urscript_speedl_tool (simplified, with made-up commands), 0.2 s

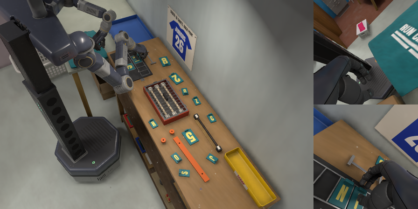R -109 1209 1300, 0 100 -2, 91 1 41, 19, tips 15 29 124, 24 63 126, 6 62 126, -10 41 63, -21 39 57. L -371 1162 1349, 11 99 4, 89 -11 43, 16, tips 15 -31 125, 24 -62 125, 7 -62 125, -10 -40 66, -22 -39 60. Base. Camera 1243, 0 80 60, 100 0 0

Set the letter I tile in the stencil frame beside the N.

right: speedl(in_tool([-0.008, -0.014, -0.079, 0.01, 0.01, -0.13]), a=5)
right: rq_move(209)
right: set_thumb([0.001, 0.010, 0.003])
right: set_index([0.000, 0.000, 0.000])
right: set_middle([0.000, 0.000, 0.000])
right: set_ring([0.000, 0.000, 0.006])
right: set_little([-0.003, 0.001, 0.006])
left: speedl(in_tool([-0.016, 0.054, -0.001, 0.00, 0.03, -0.30]), a=5)
left: rq_move(214)
left: set_thumb([0.000, 0.000, 0.000])
left: set_index([0.000, 0.000, 0.000])
left: set_middle([0.000, 0.000, 0.000])
left: set_ring([0.000, 0.000, 0.000])
left: set_little([0.000, 0.000, 0.000])
set_base([0.000, 0.000, 0.00])
